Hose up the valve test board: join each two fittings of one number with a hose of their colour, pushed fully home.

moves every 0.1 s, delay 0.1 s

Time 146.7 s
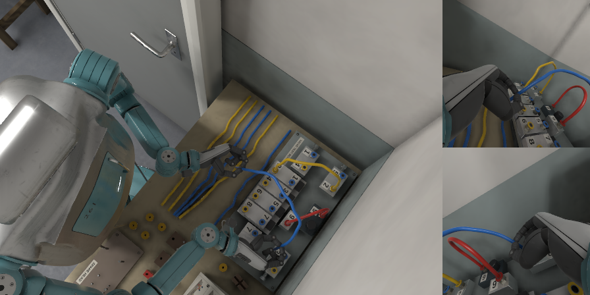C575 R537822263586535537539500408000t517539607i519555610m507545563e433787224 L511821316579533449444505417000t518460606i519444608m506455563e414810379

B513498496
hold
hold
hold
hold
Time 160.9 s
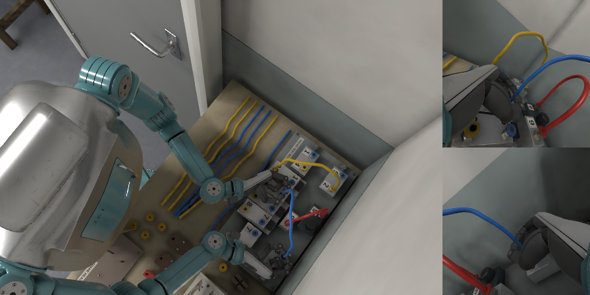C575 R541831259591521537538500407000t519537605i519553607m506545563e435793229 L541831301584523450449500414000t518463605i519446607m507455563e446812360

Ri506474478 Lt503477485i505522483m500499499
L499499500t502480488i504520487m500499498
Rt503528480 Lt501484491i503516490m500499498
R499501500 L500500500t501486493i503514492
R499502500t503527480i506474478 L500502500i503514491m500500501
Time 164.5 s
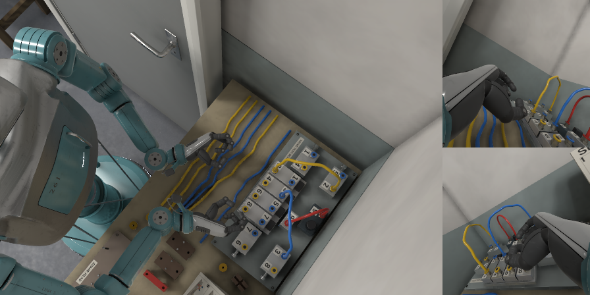C575 R502818294575527561565486426011t518528607i518566608m506544574e410789229 L496824333591517463459536416012t518472606i517434608m507456574e400812385

B442506537
B448506533
B455505529
B464504523
B475503516
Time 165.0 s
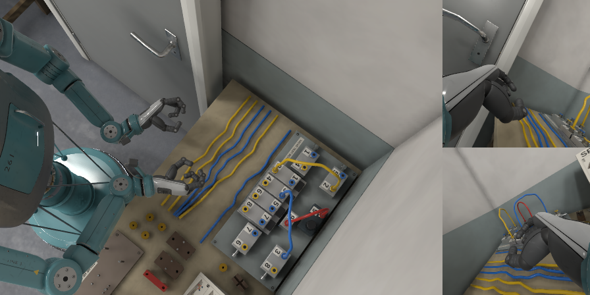C575 R474817323566527570575486435011t518528607i518566608m506544574e391789246 L463824361595517476471536411012t518472606i517434608m507456574e360812398

B486502509
R502501500500500500500
hold
hold
hold
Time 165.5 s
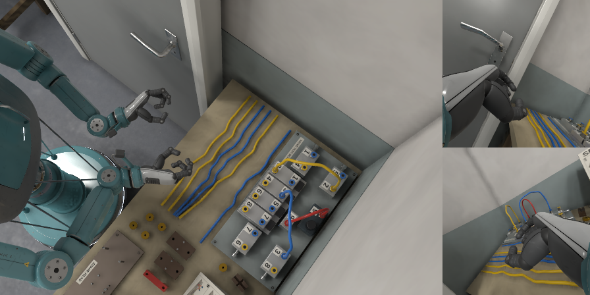C575 R467818329564527572577486437011t518528607i518566608m506544574e387789249 L454824366596517479474536410012t518472606i517434608m507456574e351812401

hold
hold
hold
R499508495495494498500 L501500495507503498500
R498515490489488497500 L501501490514505496500
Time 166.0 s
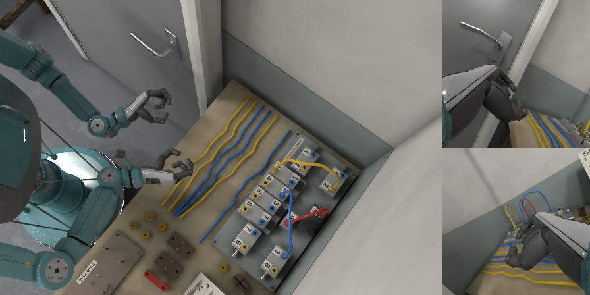C575 R467818329563527573577485438011t518528607i518566608m506544574e387789249 L455824366596517479474537411012t518472606i517434608m507456574e351812401

R498518487487486496500 L502501488517507495500
R497517488487485496500 L502499488517508495500
R497516490487485497500 L502498489517508495500
R497514490487485498500 L502498489516509495500
R497513490487485499500 L503497489516510495500
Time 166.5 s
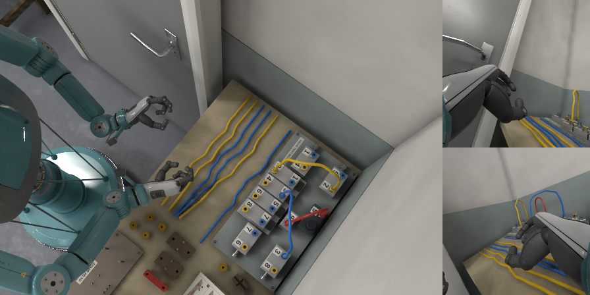C575 R464827323545541579588468466011t518528607i518566608m506544574e387785241 L455824359594516471468564430012t518472606i517434608m507456574e355810403

R496511490487485500500 L502496490516511495500
R496510491488486500500e506485490 L502495490516511495500
R496509492489486500500 L502494490515512496500
R496509492489486501500 L503493490515513497500
R496508492489487503500 L503493491515513497500
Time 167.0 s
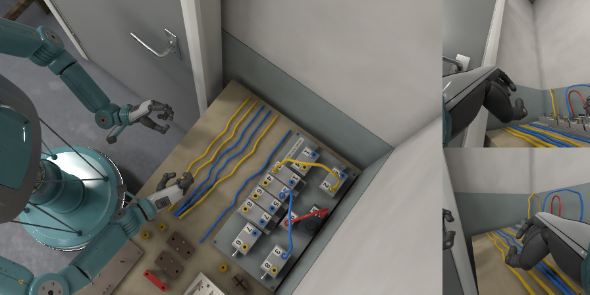C575 R462833318525558577593464498011t518528607i518566608m506544574e389778235 L456822353589518457463583459012t518472606i517434608m507456574e360807410

R495507493489488504500 L503492491514513497500e514486521
R495506493490489504500t500498500i500502500 L502491490514514499500t500502500i500499500
R495506493490490505500 L503490490514515500500
R494505494490491506500t499497500i499503500 L503489490514515501500t500503500i500498500
R494504494490493507500 L503489490513515502500i500498500
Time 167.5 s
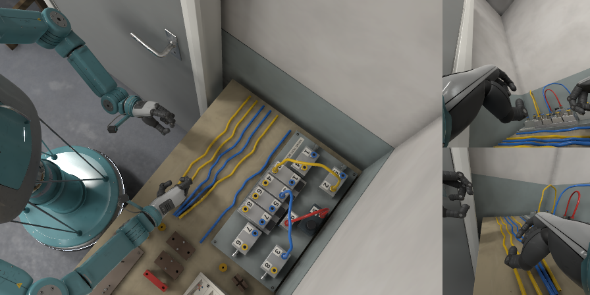C575 R458838314505574568593473523014t518527607i518567608m506544574e391773232 L457818347576529443459591492014t518473606i517433608m507456574e367800421

R494504494491495508500t499497500i499502500 L504488491513515503500t499502500i499497500
R493504494491497508500t500498500 L504487490513514505500t499502500
R492503495491499508500t500497500i500502500 L504487490513514507500t499502500i499498500
R491503496491502509500i500502500 L503487489512513508500t500503500i500498500
R492502495491505509500t500498500i500502500 L504486490513511509500t500503500i500498500
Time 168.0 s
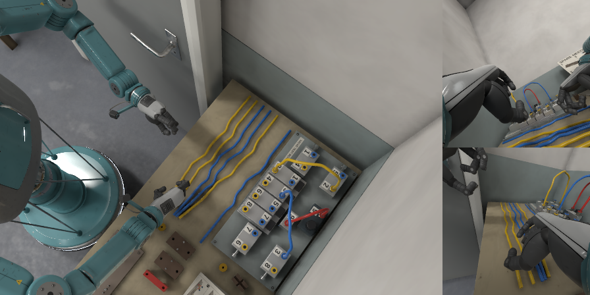C575 R454840311489583554594491532019t517523607i517570608m506544574e396763233 L459812342557550434454585525018t517476606i517430608m507456574e375789430

R494502494490508508500t500497500i500503500 L504486489513510511500t500503500i500497500
R494501495490510508500 L503486489513509512500
R493501496490512507500t499497500i499503500 L502487489514508512500t499503500i499497500
R493500496490514506500 L502489491515506513500
R493500497490516505500t499497500i499503500 L503490492515503513500t499503500i499497499
